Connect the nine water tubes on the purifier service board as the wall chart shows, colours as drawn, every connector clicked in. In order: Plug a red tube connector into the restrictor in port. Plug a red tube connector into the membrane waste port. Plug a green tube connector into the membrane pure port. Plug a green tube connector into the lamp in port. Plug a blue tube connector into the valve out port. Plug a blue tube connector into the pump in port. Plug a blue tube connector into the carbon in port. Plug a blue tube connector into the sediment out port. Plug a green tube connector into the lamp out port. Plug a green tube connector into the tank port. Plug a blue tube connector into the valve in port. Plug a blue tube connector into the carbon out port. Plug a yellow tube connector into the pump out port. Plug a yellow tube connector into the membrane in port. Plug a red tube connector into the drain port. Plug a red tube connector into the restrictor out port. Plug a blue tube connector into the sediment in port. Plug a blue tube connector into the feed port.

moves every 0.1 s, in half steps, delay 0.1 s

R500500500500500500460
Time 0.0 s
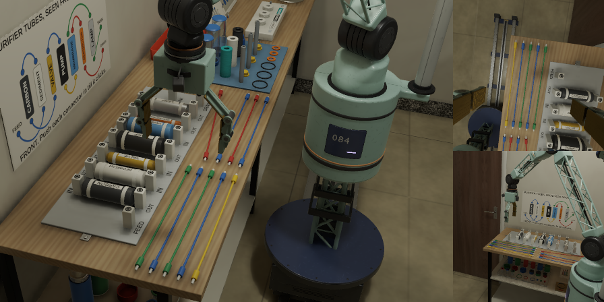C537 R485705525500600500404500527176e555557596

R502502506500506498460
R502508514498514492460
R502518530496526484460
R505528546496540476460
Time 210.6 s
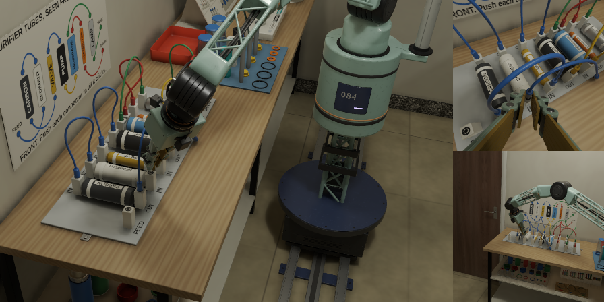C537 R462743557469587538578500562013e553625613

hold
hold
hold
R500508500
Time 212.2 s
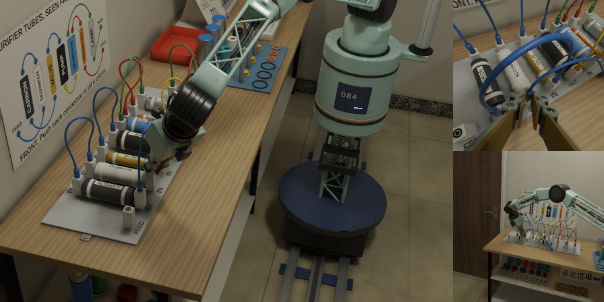C537 R463750557468586540578500562013e553630611

R500500500
R500498500
hold
hold
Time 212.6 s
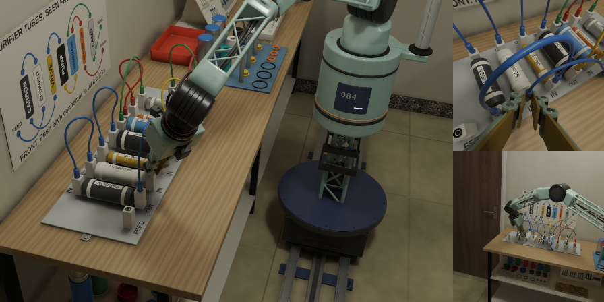C537 R462750557469587539578500562013e552629611

R500498500500500500514
R500498500500500500510
hold
hold
hold
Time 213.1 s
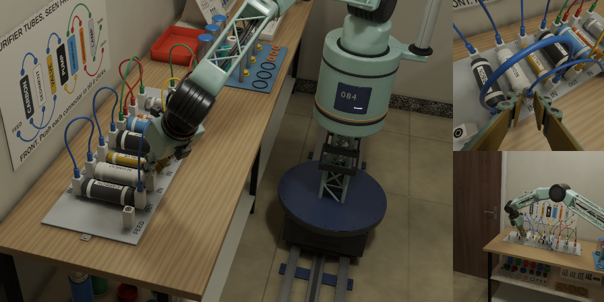C537 R463750557469587539578500562026e552629611

hold
R504498496
R508492490
R518484486500496498500
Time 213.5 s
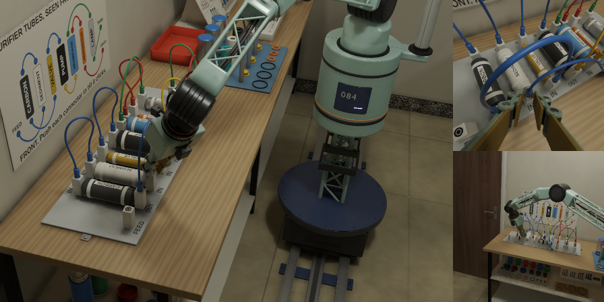C537 R463749557469587539578500562023e553629611

R530476484504490494500
R544476497508480488500
R552484521512470480500
R555490547514462474500
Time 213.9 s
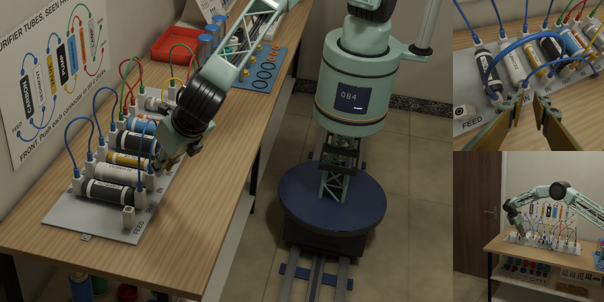C537 R471745555470587539570492571024e556624611

R551496561516458470500
R547498571516456468500
R541498575516456468500
R537496579515456466500
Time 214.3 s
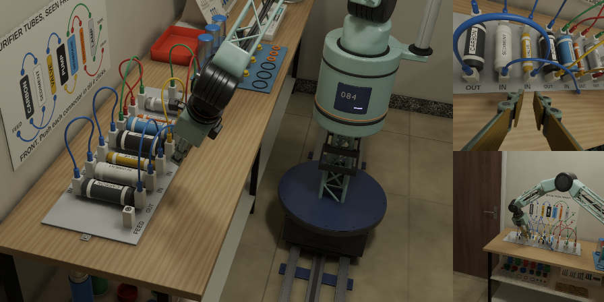C537 R481744569474588540539472588024e560610617

R533496583513456464500
R529496590513454464500
R527496592513452462500
R521498594513452462500
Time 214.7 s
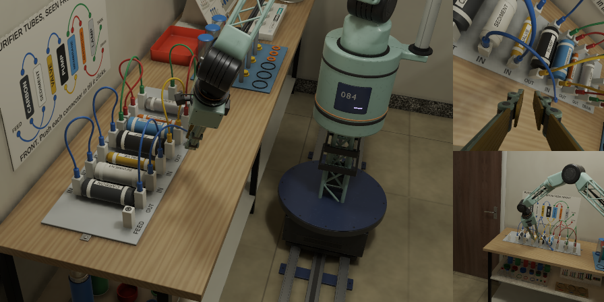C537 R489744587481590540497459591024e561597626

R517500596511450462500
R513506592509454464500
R509512584508458468500
R503518566508468474500
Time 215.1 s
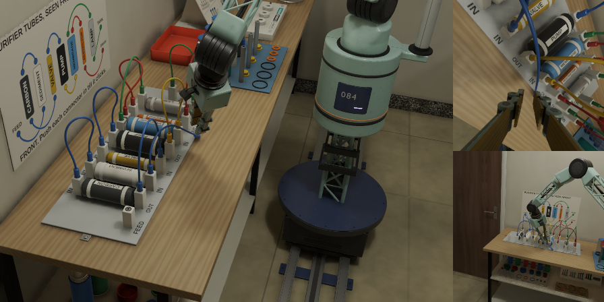C537 R492744607489591541454459579024e559588637

R501516542506480484500
R500512522504492492500
R502506508502498496500
hold
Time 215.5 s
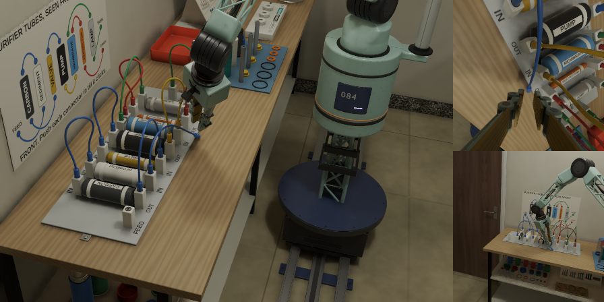C537 R493747615492591542439463570024e556587641

hold
R500500500
R498506504
R498518508
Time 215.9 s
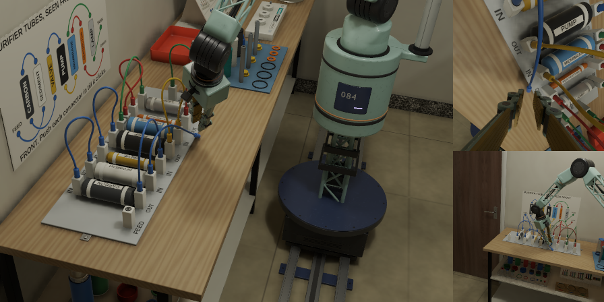C537 R492748615493590542439463570024e555587641

R498534516
R496548522
R494554526
R494550524
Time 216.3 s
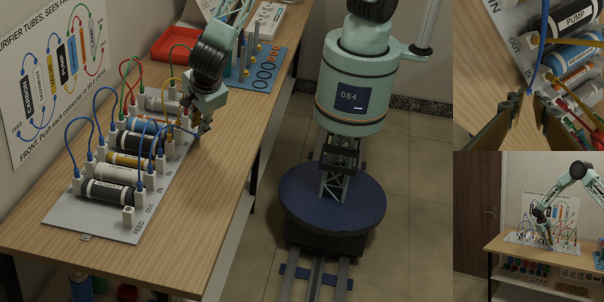C537 R492756619493590542439463570024e552590640

R498536518498500502500
R498524510
R500512506
R500504502
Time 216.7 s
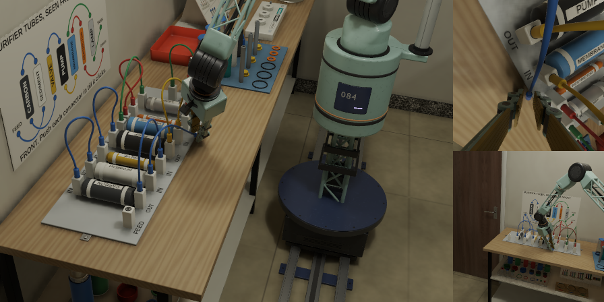C537 R491763623493590542440463570023e549594639

hold
hold
R500500500500500500476
hold
hold
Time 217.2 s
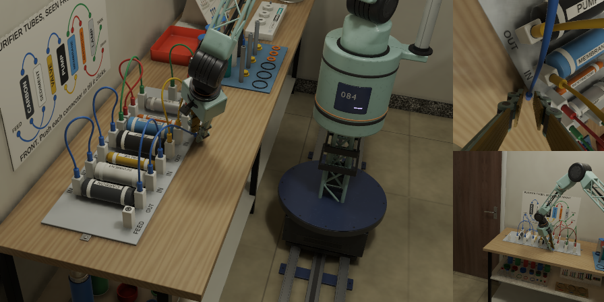C537 R491763623492591542440463570024e549594640

hold
hold
hold
R500496498
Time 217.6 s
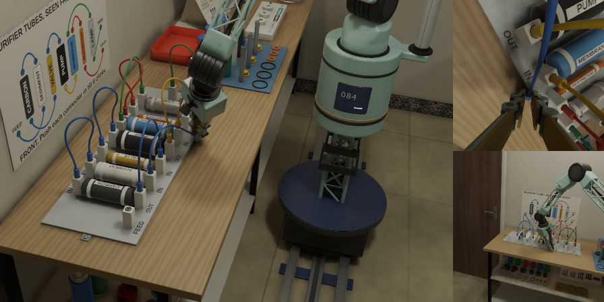C537 R491763623492591542440463570013e549594640

R498488496
R496472492
R496458488
R494448486
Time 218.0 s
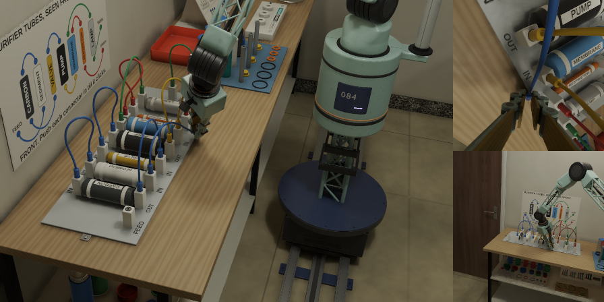C537 R491759622492591541440463570013e550593640

R492446484
R494454488
R496470492
R498484496
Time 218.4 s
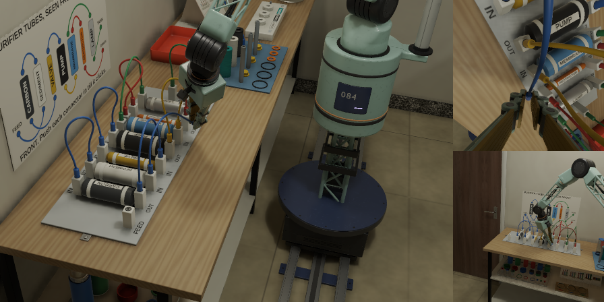C537 R489749619492591541440463571013e553587643

R498494498
hold
R500500500
hold
R500498492
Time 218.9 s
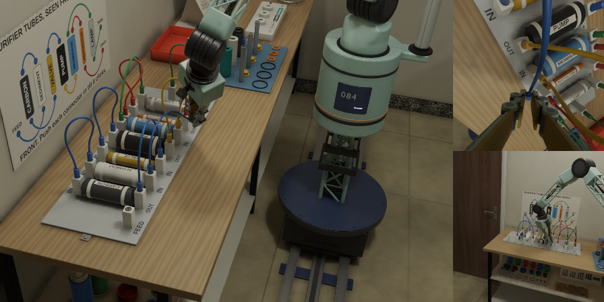C537 R489747618493591542440463570013e553587643

R500498480498502504500
R499494460494504508500
R497490436490506514500
R497488416486506518500
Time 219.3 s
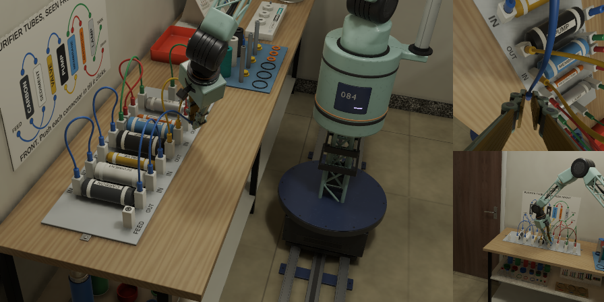C537 R489747614491591540442462572013e555587641

R497488408486508520500
R495488408484508520500
R493486406482508518500
R491488408482508518500
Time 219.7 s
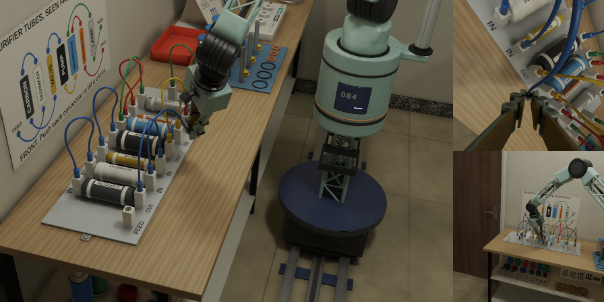C537 R488744595481592533452462579013e561588635

R489488408482508518500
R487490408480506518500
R483488410480506516500
R479488412478508516500
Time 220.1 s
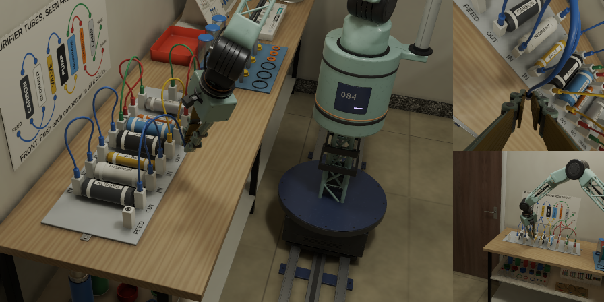C537 R486741574471593524462466586013e565590629

R477490412478508516500
R473490414478506516500
R467492415478506516500
R461492417478506514500
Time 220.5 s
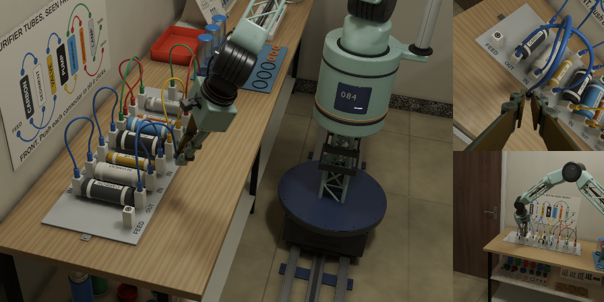C537 R481738555463592514472475593013e568594624

R457492421476506514500
R449494425476506514500
R443498429476506514500
R435502435476504512500
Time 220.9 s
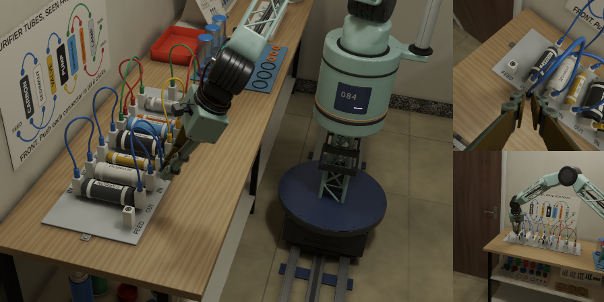C537 R472737538455589503480486597013e566601620

R431508445478502512500
R435516457482502510500
R444524469488500508500
R458524483
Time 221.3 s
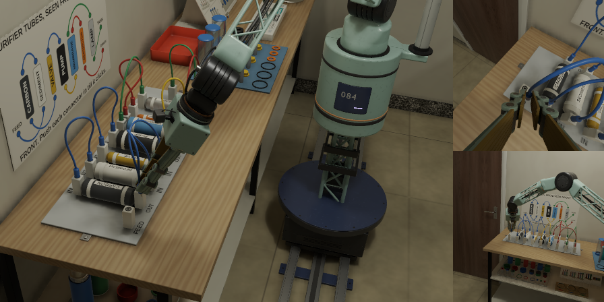C537 R459738525450586494485498599013e561610616

R474518492
R486510498496500502500
hold
hold
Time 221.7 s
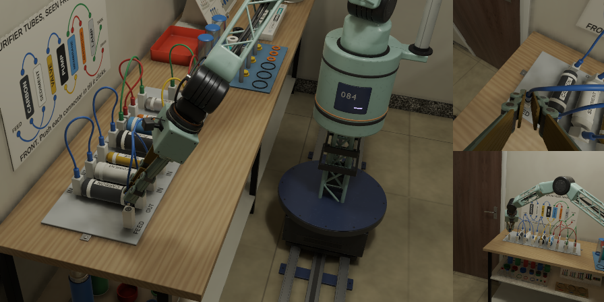C537 R453742522448585491485501599013e557616615

hold
hold
hold
hold
hold
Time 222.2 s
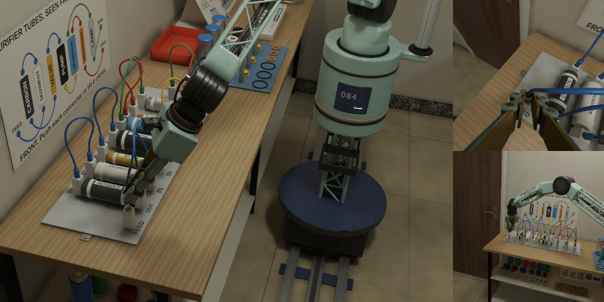C537 R452742522448585491485501599013e557616615

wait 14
R500506502
R500512502
R500516500500500502500
R500514500
R500514500
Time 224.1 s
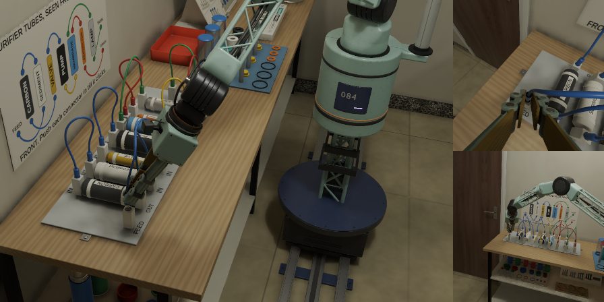C537 R452744523448585491485501599013e557617615

R500516500
R500518500
R500522500
R500524500
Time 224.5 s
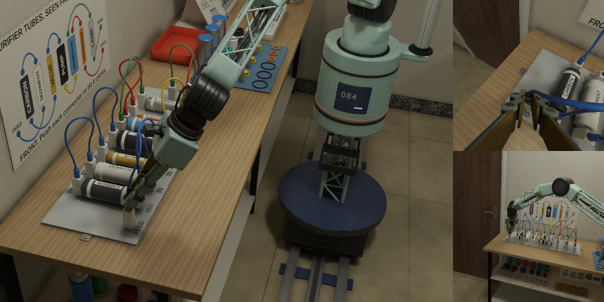C537 R452747523447584491485501599013e557618614

R500524500
R500524502
R500514502
R500506500
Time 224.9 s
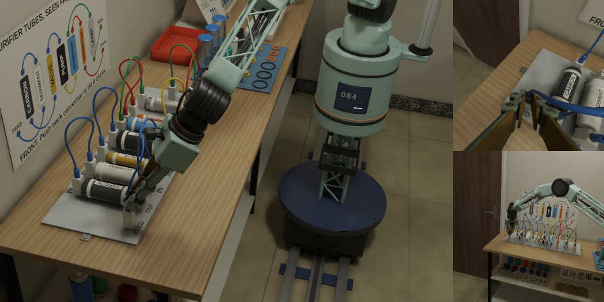C537 R452749523446584491485501599013e557619614

R500500500
R500498500
hold
R500498500
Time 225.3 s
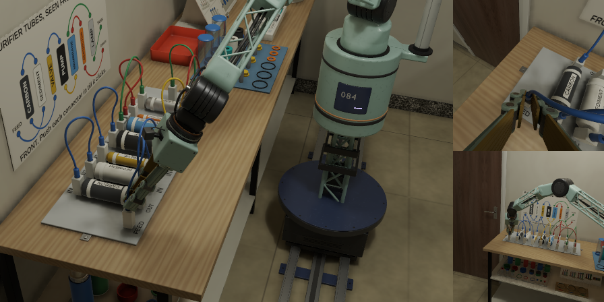C537 R452749523448585491485501599013e556619614

hold
R500498500500500498514
R500498500500500502510
hold
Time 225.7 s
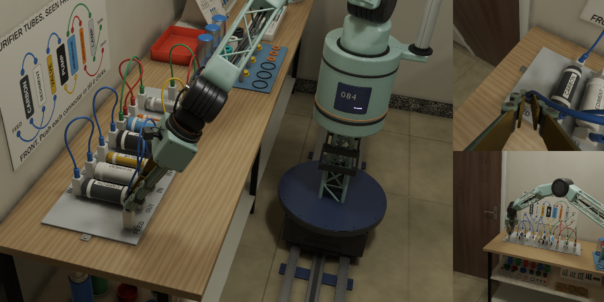C537 R452749523449585491485501599013e556619614

hold
R502500502500500500500
R508496502
R514488502
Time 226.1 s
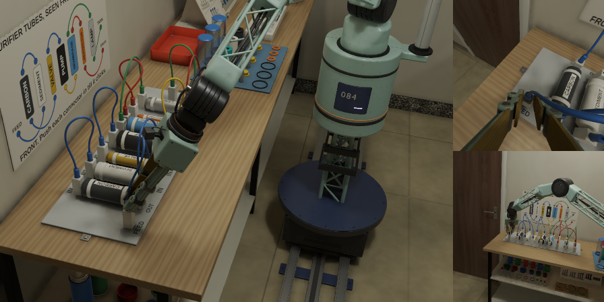C537 R453748523448585491485501599024e556619614

R528476500
R540466493
R546460477
R543462457
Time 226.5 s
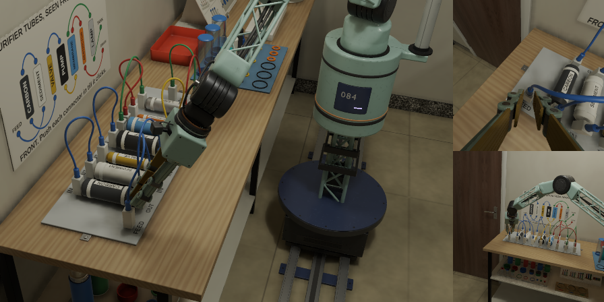C537 R457745523447585491484501599024e560613615

R543460443
R541458439502500500540
R537460441502500500540
R535464447500500500540
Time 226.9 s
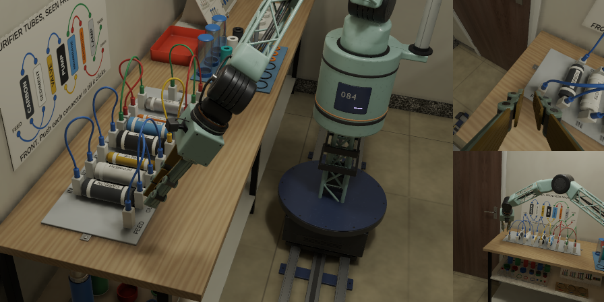C537 R468735511448585491484500599024e567613610

R525474462498500500540
R516486478498500500529
R506496490
hold
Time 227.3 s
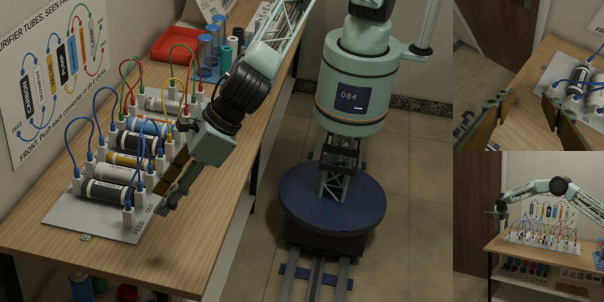C537 R474729503448585492485501599069e571615607

hold
hold
hold
hold
